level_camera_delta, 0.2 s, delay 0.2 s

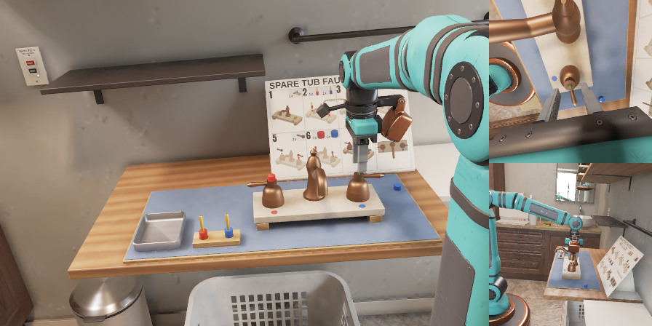R 236 461 900, 1 100 0, 0 0 100, 40. Camera 1364, -4 44 90, 100 9 0

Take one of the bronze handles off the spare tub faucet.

R498512499500500501500
